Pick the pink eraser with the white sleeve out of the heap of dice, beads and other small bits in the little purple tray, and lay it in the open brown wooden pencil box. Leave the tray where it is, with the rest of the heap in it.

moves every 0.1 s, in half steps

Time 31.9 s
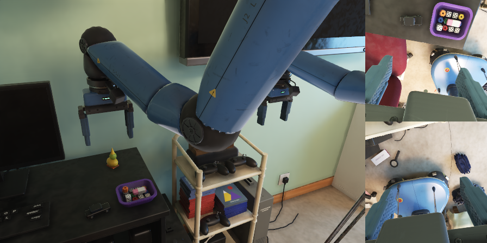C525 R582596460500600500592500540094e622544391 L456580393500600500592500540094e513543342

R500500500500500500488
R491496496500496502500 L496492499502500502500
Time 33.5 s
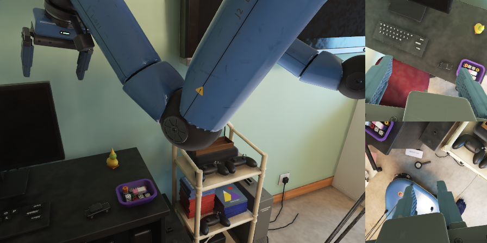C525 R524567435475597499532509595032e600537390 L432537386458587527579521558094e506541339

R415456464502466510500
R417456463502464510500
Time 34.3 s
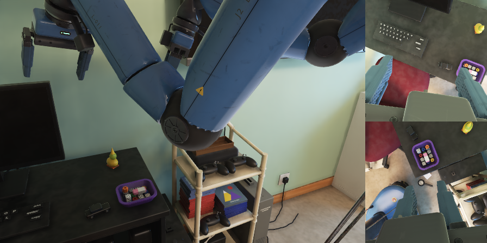C525 R487548419464592488477504597032e578519392 L432537386458587527579521558094e506541339

R426460466502468510500
R439466471504474509500
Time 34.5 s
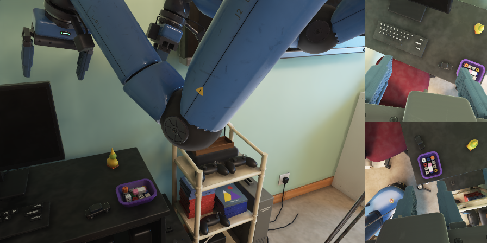C525 R478544415462591484466502594032e572512392 L432537386458587527579521558094e506541339

R457476480503484505500
R478486490501492504500
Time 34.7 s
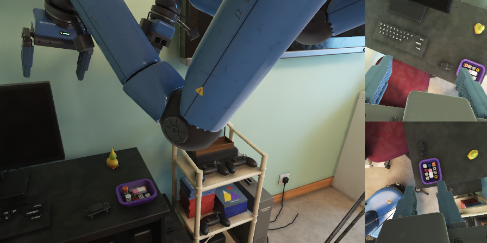C525 R474541413462591483461500592032e569507392 L432537386458587527579521558094e506541339

R493494497500496502500
hold
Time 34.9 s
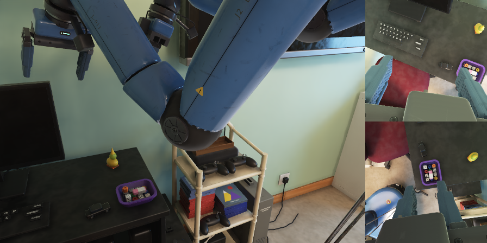C525 R474541413462591483460500592032e568506392 L432537386458587527579521558094e506541339

R502500500
hold
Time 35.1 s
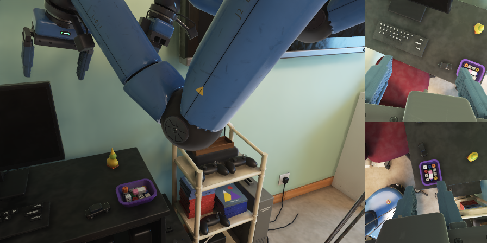C525 R474541413462591483460500592032e568506392 L432537386458587527579521558094e506541339

hold
hold
